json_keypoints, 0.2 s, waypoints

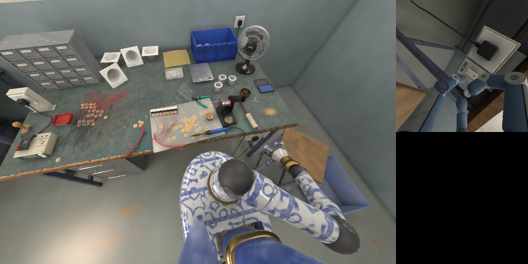R 254 -415 647, 87 -1 -50, 50 -1 87, 9, tips 0 0 146, 16 9 110, -17 9 109. Base. Camera 4 137 1481, 48 -11 -87, -22 -98 0
{"arm": {"points": [150.6, -413.7, 707.2, 247.1, -415.3, 634.4, 261.8, -415.5, 659.7], "thumb": [0.0, 0.1, 146.4], "index": [16.4, 9.3, 109.9], "middle": [-16.6, 9.1, 108.6]}, "base": [0.0, 0.0, 0.000]}

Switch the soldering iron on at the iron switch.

{"arm": {"points": [173.6, -416.0, 700.3, 270.0, -417.6, 627.4, 284.8, -417.9, 653.0], "thumb": [0.0, -0.4, 146.4], "index": [16.3, 9.3, 108.6], "middle": [-17.0, 9.4, 108.6]}, "base": [0.1, 0.1, 0.000]}
